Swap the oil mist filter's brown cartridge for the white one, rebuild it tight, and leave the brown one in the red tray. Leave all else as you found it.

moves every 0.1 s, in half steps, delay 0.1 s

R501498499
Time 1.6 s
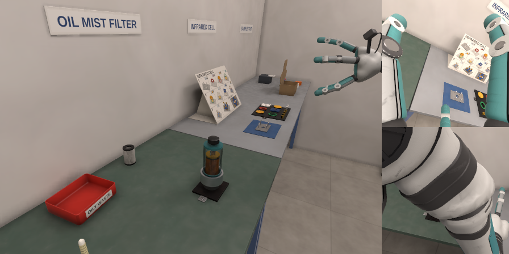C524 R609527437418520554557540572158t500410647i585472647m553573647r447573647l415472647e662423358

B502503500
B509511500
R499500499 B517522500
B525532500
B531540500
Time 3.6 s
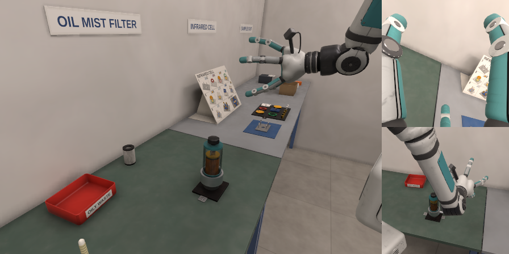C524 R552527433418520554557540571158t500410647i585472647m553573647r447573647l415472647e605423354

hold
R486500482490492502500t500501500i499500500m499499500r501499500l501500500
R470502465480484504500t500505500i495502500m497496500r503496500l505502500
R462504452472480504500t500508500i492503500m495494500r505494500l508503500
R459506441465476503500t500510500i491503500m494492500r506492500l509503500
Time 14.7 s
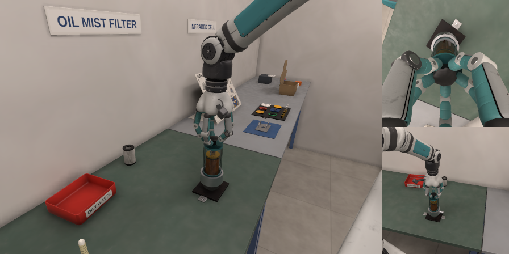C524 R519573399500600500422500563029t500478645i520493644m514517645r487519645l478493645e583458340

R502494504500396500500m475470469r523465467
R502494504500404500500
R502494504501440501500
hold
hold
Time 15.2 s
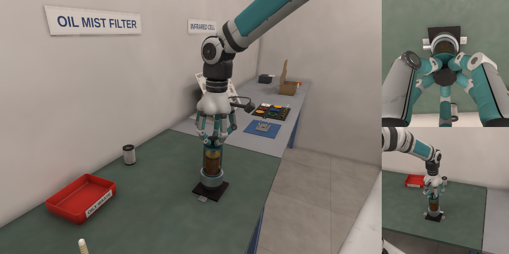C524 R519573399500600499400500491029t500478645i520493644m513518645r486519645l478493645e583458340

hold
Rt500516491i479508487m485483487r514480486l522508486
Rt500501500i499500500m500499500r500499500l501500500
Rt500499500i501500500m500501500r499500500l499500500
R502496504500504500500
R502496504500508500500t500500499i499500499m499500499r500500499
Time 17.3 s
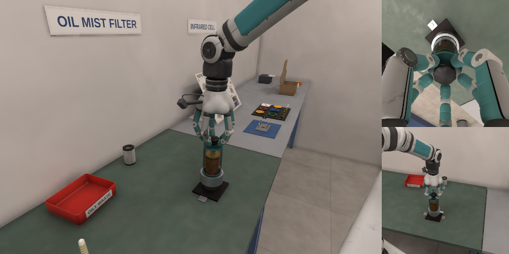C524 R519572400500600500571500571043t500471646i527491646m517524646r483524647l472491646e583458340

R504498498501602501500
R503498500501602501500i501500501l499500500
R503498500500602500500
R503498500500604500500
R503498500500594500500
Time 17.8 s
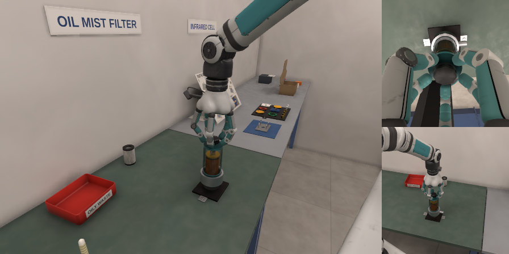C524 R519572400500600500598500480045t500470647i529490647m518525647r482525647l471490646e583458340

R503498500500554500500
R503498500500518500500
hold
hold
R503498500500498500500t500502500i497501500m499498500r501498500l502501500
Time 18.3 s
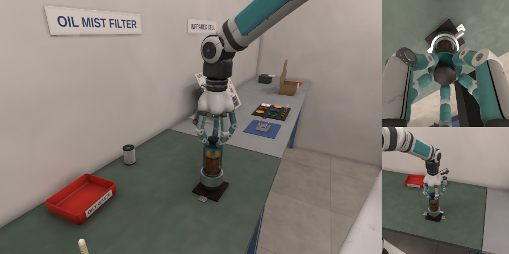C524 R519572400500600500585500448045t500470647i529490647m518525647r482525647l471490646e583458340

R501498499500496500500t500505500i495502500m497496500r503496500l504501500
R501498499500494500500t500505500i495502500m497496500l504501500
R503498500500486500500t500505500i494502500m497496500r503496500l504501500
R503498500500450500500t500505500i495501500m497496500r503496500l504502500
R503498500499414501500t500502500r503496500l504502500
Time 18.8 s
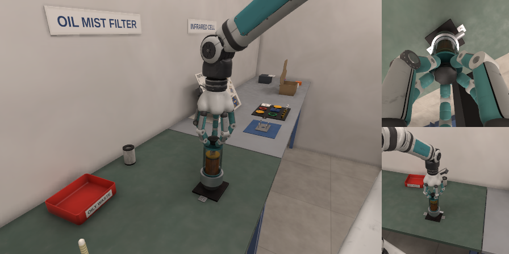C524 R519572400501600500591500458034t500475647i524493647m515520647r485521647l475492646e583458340

R503498500499400501500t500505498i493502497m496494497r504495497l505502498
R503498500501398501500t500516491i477507486m487481487r514482487l520506488
R503498500501396501500t500523486i469510478m482474479r519475479l529509480
R503498500500396500500t500521488i472509482m484477483r518478483l525508484
R503496500500396500500t500521488i470509480m483475481r519478482l526509483
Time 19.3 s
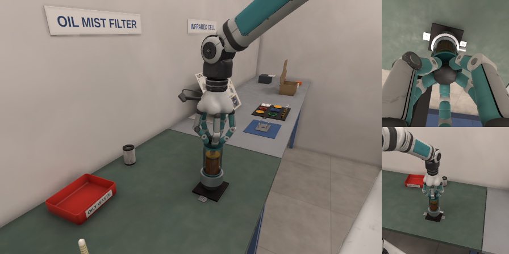C524 R519573400500600500587500550029t500478646i521494646m513519646r485518646l478493645e583458340

R503496500500396500500t500523486i468509478m482473479r521476480l529510481
R503496500500398500500m482473478r521476479
R503496500500398500500
R503496500500396500500
R503496500500396500500
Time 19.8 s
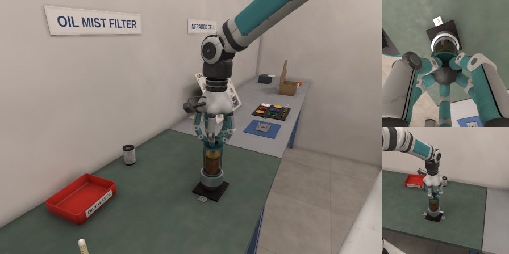C524 R519573400500600500506500600029t500478646i521494646m513518646r486518646l478493645e583458340

R503496500500396500500
R503496500500396500500
R503496500500396500500
R503496500500396500500
R503496500500398500500
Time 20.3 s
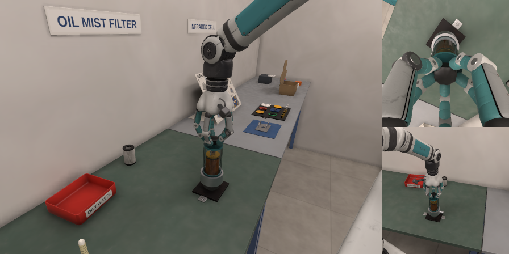C524 R519572400500600500420500559029t500478646i521494646m513518646r486518646l478493645e583458340

R503496500500398500500
R503496500500396500500
R503496500500396500500
R503496500500396500500i467509477r522476479
R503496500500396500500
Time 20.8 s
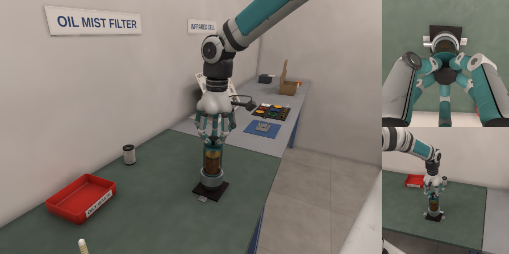C524 R519572400500600500406500466029t500478646i521494646m513518646r486518646l478493645e583458340

R503496500500396500500
R503496500500396500500
R503496500501398501500
R503496500501398501500
R503496500500396500500
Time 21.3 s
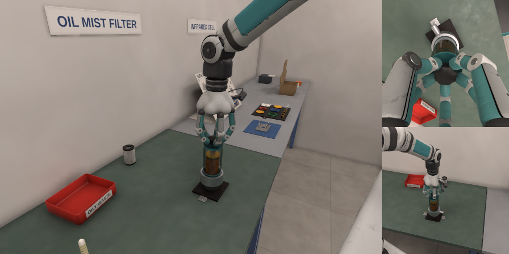C524 R519572400500600500477500403029t500478646i521493646m513518646r486518646l478493645e583458340

R503496500500396500500
R503496500500396500500
R503496500500424500500
R503496500500466500500
Rt500520488i471508481m483475481r520480483l525508484
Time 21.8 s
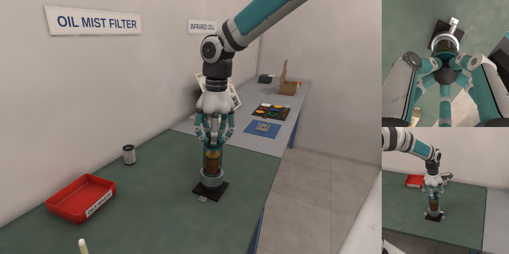C524 R519572400500600500557500418029t500478646i521493646m513518646r486518646l479493645e583458340

Rt500516491i476506486m487480486r517484487l520506489
hold
Rt500517491i475506485m486479485l520506488
Rl521506488
R504494498
hold
Rt500519490i473508483m485478484r518482486l522507487
Rt500521488i471509480m483476481r519479483l525508484
Rt500523486i468510477m481474478r521477480l528509481
Rt500517491i475507485m486480486r516482487l521507488
Rt500505498i492502497m496494497r505495497l507502497
R503496500500502500500t500499500i501500500m501500500r500501500l499500500
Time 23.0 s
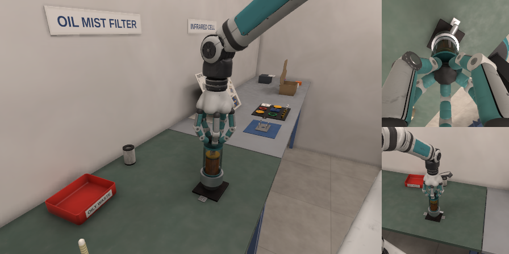C524 R519572400500600500557500418030t500477646i522493647m514518646r487519646l478493646e583458340

R503496500r500501500
R503496500500504500500t500500499i500500499m500500499
R503496500500506500500t500500499i500500499m500501499r500501499l500500499
R503498500500516500500t500497499i502499499m501503499r498502499l497499499
R503498500500552500500t500494500i506498500m503505500r496505500l494498500
